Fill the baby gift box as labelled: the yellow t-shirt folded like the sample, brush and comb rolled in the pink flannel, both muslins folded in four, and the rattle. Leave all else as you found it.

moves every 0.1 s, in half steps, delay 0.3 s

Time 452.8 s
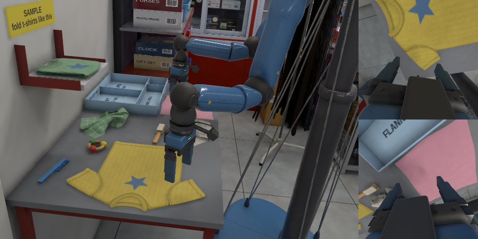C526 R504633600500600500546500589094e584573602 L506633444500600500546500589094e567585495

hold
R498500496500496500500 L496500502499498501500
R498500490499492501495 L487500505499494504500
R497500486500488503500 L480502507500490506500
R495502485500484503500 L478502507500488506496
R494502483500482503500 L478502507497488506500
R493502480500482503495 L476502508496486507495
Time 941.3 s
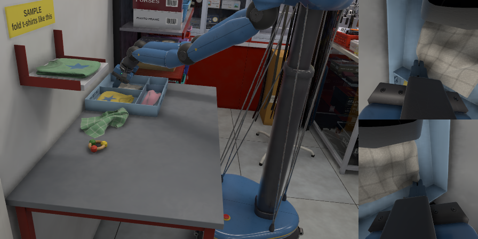C526 R422651678451587500413451506002e529588669 L419651646452587507587548494002e513584598

R500496500 L500494500
R500496500500500500506 L500494500500500500503
R500496500 L499496499
R499496499
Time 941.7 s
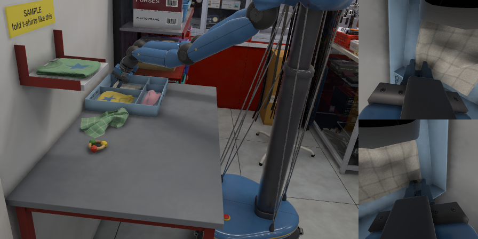C526 R421650678451587500413451506021e529588669 L419650646452587507587548494021e513584598

R494496500500500497500 L496496499
R492496500 L492496500
R489494501 L487496502500500497500
R489498501 L489498501
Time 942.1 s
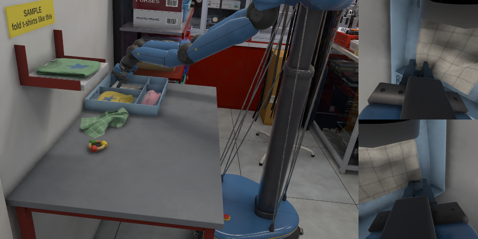C526 R421650678451587500413451506025e529588669 L419650646452588507587548494024e513584598

R490496502 L492494500
R494494500500500497500 L494494500
R497488500 L497490500
R500484500500500500500 L500484500
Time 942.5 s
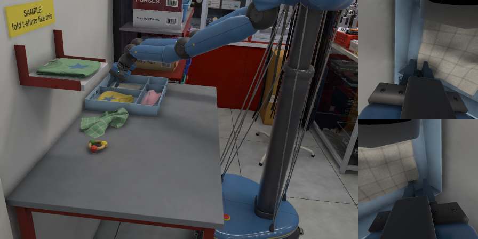C526 R418649678452588500412452506025e525582670 L416649646453588507588547494024e509578599

R503478500 L500478500
R501472499500500503500 L503474500499500501503
R501470499 L503470500
R503468500500500503503 L503468500500500503500
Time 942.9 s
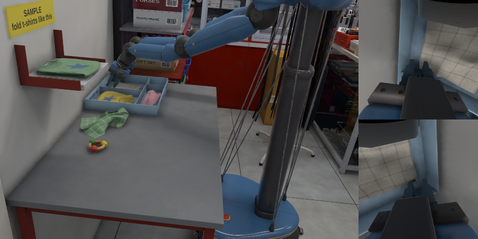C526 R418645678453588500412453506025e524581670 L415645646453588507588547493024e509578599

R508464500 L507464498
R515464498500500503500 L517464496500500503504
R525458496 L527458497
R536456493500500503500 L537456495500500503500
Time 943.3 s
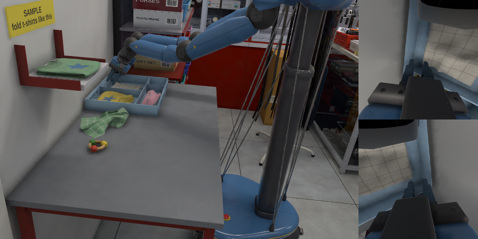C526 R419638678451587500413451506025e527585669 L416638646452587507587549493027e512583598

R543454491 L542452492
R546454491500500503500 L545454489500500503500
R545456492500500503500 L543458491500500503500
R541462494500500503503 L542462492500500503503
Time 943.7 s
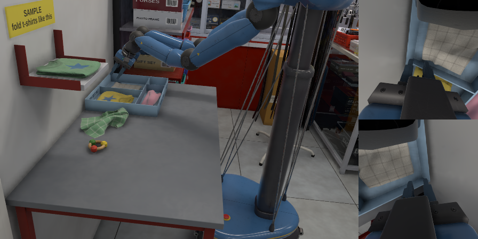C526 R425630677449586500414449506028e532592669 L423630645450586507586550493028e516590596

R532470494 L534468496
R525478496 L525478496499500501500
R513488498500500500500 L513488498
hold
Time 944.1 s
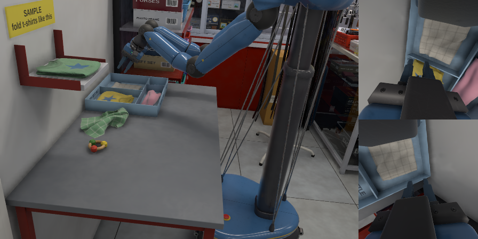C526 R434621675447585500415447506028e539599668 L432621643448585508585552493028e523597594

hold
hold
hold
hold
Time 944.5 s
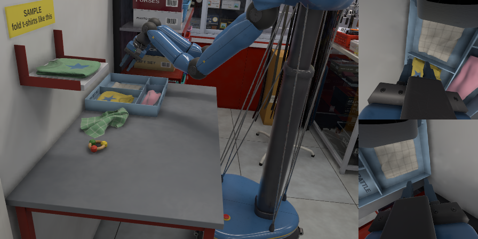C526 R437619675447585500415447506031e541601667 L435619642448585507585553493031e525599594

R501494499 L501494499
R501484499e500486500 L500484500e500486500
R500470500e501470499 L500470500e500470500
R500458500e500460500 L500458500e500460500
R503448500e497458500 L501450499e499458501
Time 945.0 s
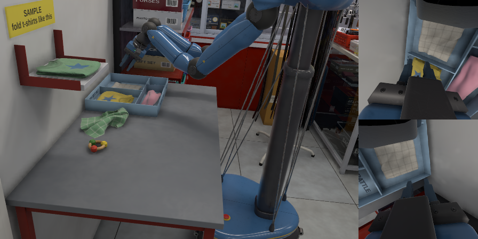C526 R437618675447585500415447506031e541601667 L434618642448585507585553493031e525598594

R503452500e500460500 L501452499e499460501
R500462500e500462500 L500460500e500462500
R500466500e500462500 L500464500e501464499
R500460500e500460500 L500460500e500462500
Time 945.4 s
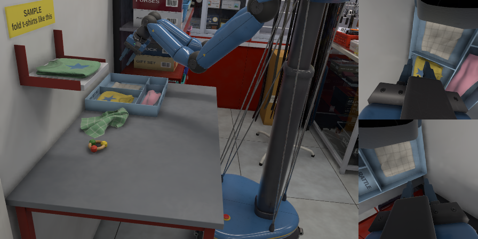C526 R437608675447585500415447506031e540590667 L434608642448585507585553493031e524588594

R500462500e501462499 L503462500e501462499
R500460500e500462500 L503462500e501462499
R503460500e500462500 L500462500e500462500
R503464500e503464500 L500464500e501462499
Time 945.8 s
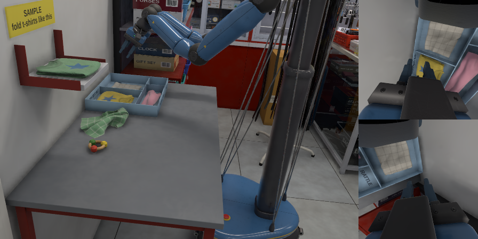C526 R437601675447585500415447506031e540584667 L434601642448585507585553493031e524582594

R500478500e506468500 L500476500e503466497
hold
R500498500
hold
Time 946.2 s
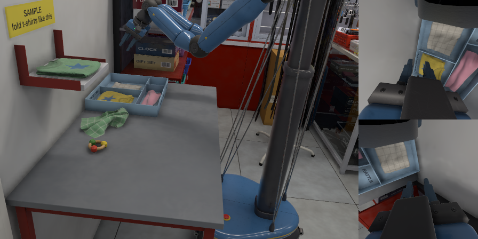C526 R437592675447585500415447506031e540575667 L434592642448585507585553493031e524573594

L500496500
hold
R503500500500502500503 L503500497
R516508501497508500500 L511508485500500497500
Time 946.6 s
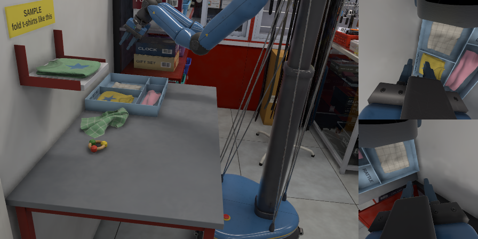C526 R437591675447585500415447506031e541573667 L434591642448585507585553493031e525571594

R530516503494514497505 L520516472500500494500
R538522505491518495500 L527524462500500494500
R546524506488522495503 L530528455498502493503
R550528508488526495500 L534532450498502490500
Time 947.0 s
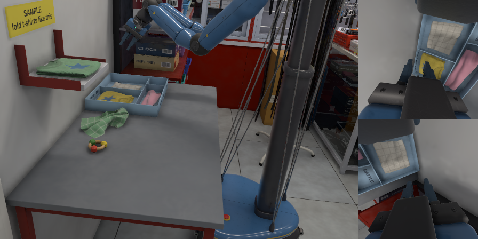C526 R439593675447585501415448511036e543576667 L436593640449586507585551493031e526573592

R553532507487528494503 L539534449498502490500
R557534509487530494500 L540538444498502490500
R560536508487530494503 L541540443497502489500
R560536508485530492500 L541540440497502489500
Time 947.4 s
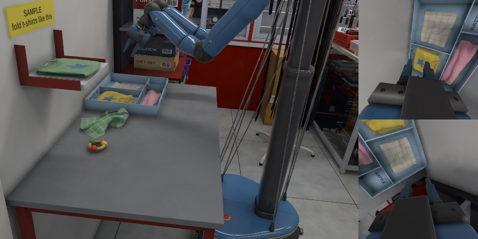C526 R448598676451587503417452527039e549580667 L442598632454588507588547492033e530578587

R560536508485532492503 L541538440498502490503
R558536507485532492500 L540538441497502489500
R558534507487530494503 L540538444497502489500
R553532507487528494500 L537534447498502490500
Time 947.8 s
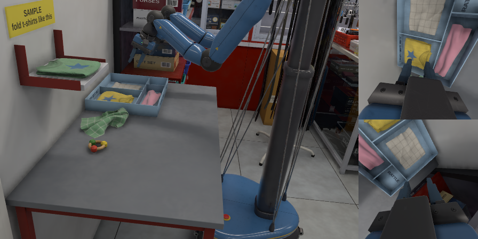C526 R461606678456590504424460551045e559586667 L451607619461592506591540489034e538585579

R550530508488526495503 L536532449498500490500
R546526506491522495500 L532530456497500492500
R540524504491518495503 L527526462498502493503
R531520504493516496500 L521520471500502494500
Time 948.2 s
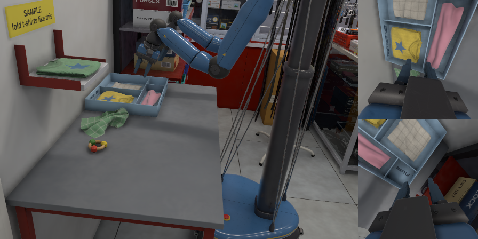C526 R473614680461592504436470571051e569590666 L459615606468595505594533487037e545590571

R521514503494512497500 L516514477498500496500
R510506501 L509508487
hold
hold
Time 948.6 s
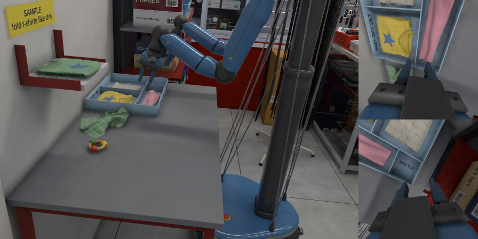C526 R482619681465594503447477582057e576593666 L465621598473596505595527486037e551592567

R500500500
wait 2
B500500501
B500502507
B500505518
B500508531
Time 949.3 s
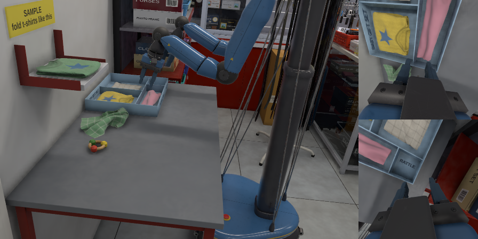C526 R484620681465594503449479583057e577593666 L467622596474596504595526486040e552593566

R500498494 B500510543
B499513552
B499515560
B499517567
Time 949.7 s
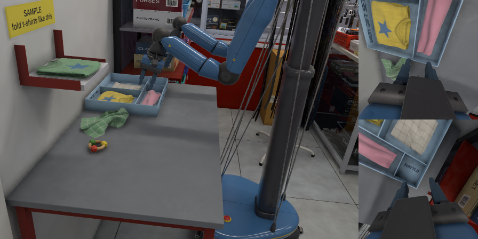C526 R479620673465594501445479581057e574593662 L467622587474596502596526491040e554593561

B499517572
B498518575
B498518575
B499518573
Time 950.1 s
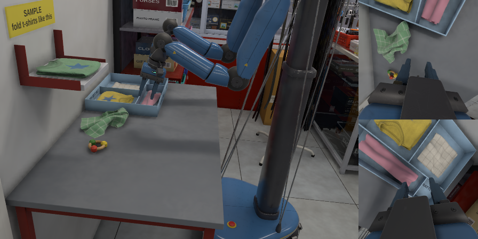C526 R468620641466594495431479569057e563593649 L471622555474597498596526509040e561593546

B499517569
B499516563
B499513555
B499511545
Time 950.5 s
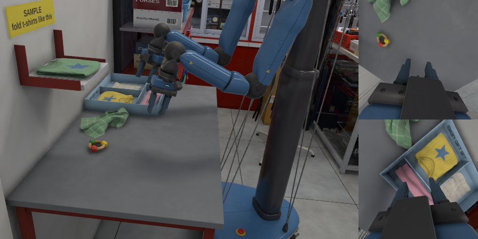C526 R462620600468594487417479551057e553593629 L486622517475597492591526531040e575593529

B500508534
B500505522
B500502511
hold
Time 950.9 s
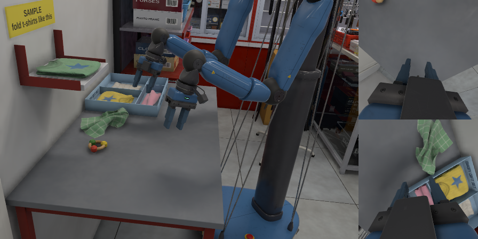C526 R465620569471594482409478536057e549593613 L502622491477597488585526546040e588593518

hold
hold
hold
hold
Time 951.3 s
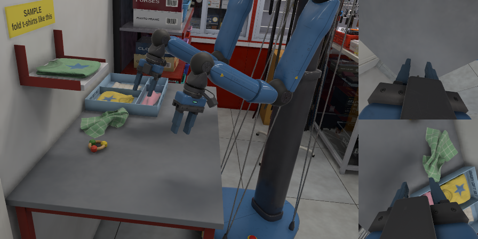C526 R466620562471594481408478532057e548593610 L506622485477596487583526550040e591593516

hold
hold
hold
hold
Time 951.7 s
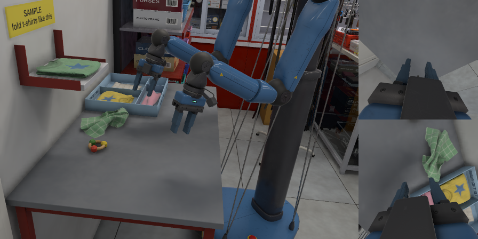C526 R466620562471594481408479532057e548593610 L506622485477596487583526550040e591593516

hold
R492506500497508497500
R480514501496518496500
R472520501494524495500
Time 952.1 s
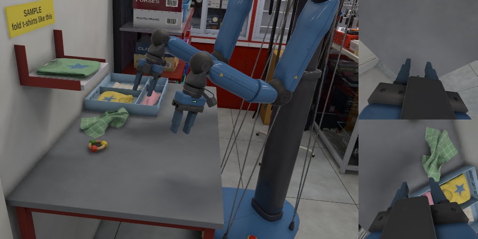C526 R466620562471594481408479532057e548593610 L506622485477596487583526550040e591593516

R466522502490528493500
R462524503488532492500
R462526503490534493500
R462528503490532493500
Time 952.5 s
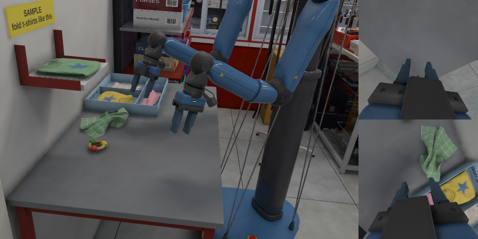C526 R462623562472594481412482543057e546592609 L506622485477596487583526550040e591593516

R463528502490532493500
R465528500491528495500
R469530501491524495497
R475528501494518495500
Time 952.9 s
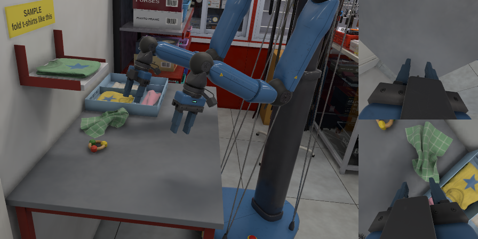C526 R453629563472594480425492565057e540591608 L506622485477596487583526550040e591593516

R480526501497510497500
R489514501
hold
hold
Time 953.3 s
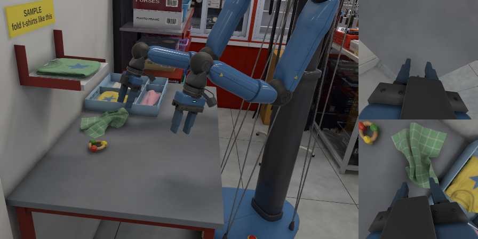C526 R446636563473594479439500579057e534588606 L506622485477596487583526550040e591593516

R503500500
hold
R500500500500502500500
hold
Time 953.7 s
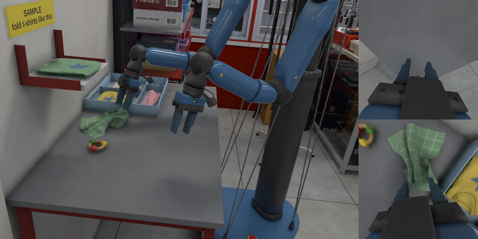C526 R445637563473594479439500579054e534588606 L506622485477596487583526550040e591593516

hold
R497508497
R495518493
R494526492
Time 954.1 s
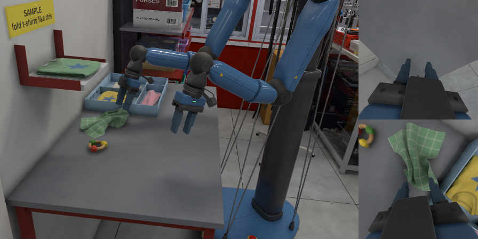C526 R445638563473594479440500580054e534588606 L506622485477596487583526550040e591593516

R492530490500500500503
R492530490
R494526492
R494520495
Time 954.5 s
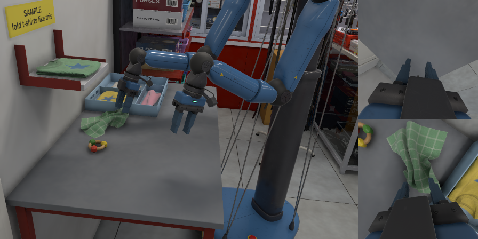C526 R444641562473594480440500580054e533588606 L506622485477596487583526550040e591593516

R496514496
hold
R500502500
R500500500500500500490
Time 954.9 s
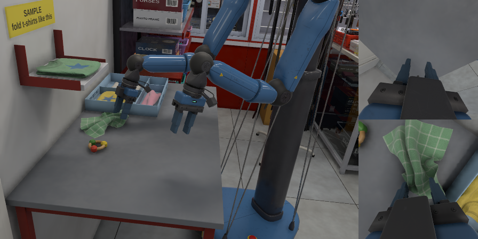C526 R442647560473594480440500580057e531586604 L506622485477596487583526550040e591593516

R500500500500500500490
R500500500500500500490
R500500500500500500490
R500498500500500500495
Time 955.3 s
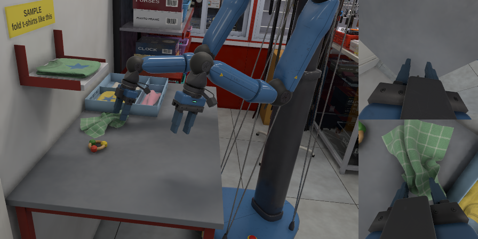C526 R442648560473594480440500580055e531586604 L506622485477596487583526550040e591593516

hold
hold
hold
R501500501500500500490
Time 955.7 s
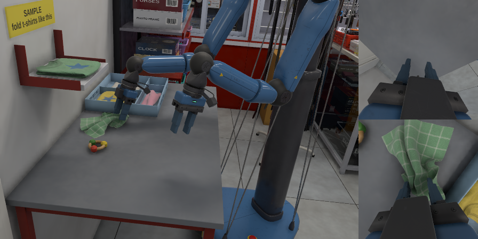C526 R442648560473594480440500580045e531586604 L506622485477596487583526550040e591593516

R501500501500500500490
R500500500500500500496
hold
R500500500499500501495
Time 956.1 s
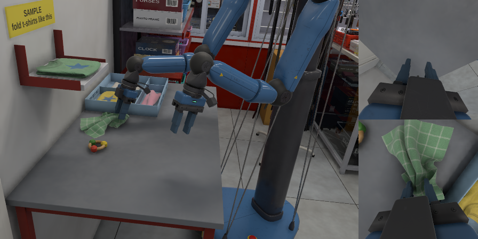C526 R442648560473594480440500580032e531586604 L506622485477596487583526550040e591593516

hold
hold
hold
R501498499500500500490
R501500499500500500490
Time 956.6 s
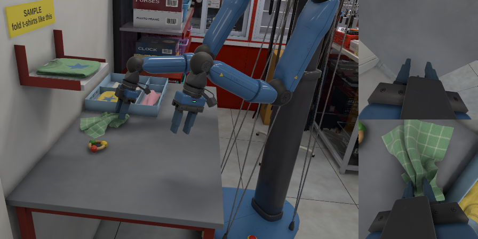C526 R442649560472594479440500580027e531586604 L506622485477596487583526550040e591593516

R500500500500500500496
hold
hold
hold
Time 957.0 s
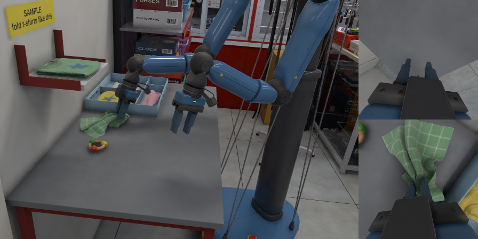C526 R442649560473594479440500580013e531586604 L506622485477596487583526550040e591593516

R501500501500500500497
R501500501500500500497
hold
R501498499
hold
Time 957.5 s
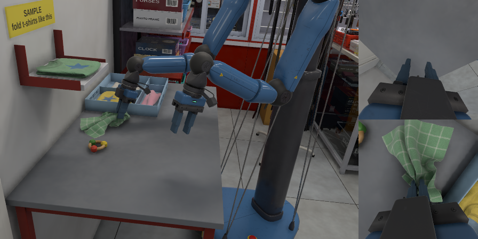C526 R442649560472594479440500580009e531586604 L506622485477596487583526550040e591593516

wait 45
R500500500500500500497
hold
R501498501
R501498501500500500504
hold
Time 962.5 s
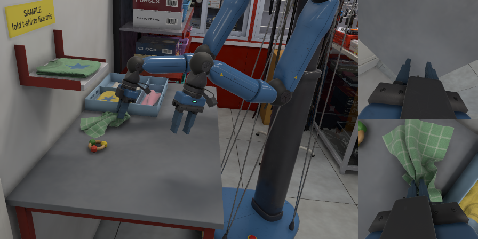C526 R442649560473594479440500580009e531586604 L506622485477596487583526550040e591593516

hold
R500500500500500500490
hold
hold
R501498499
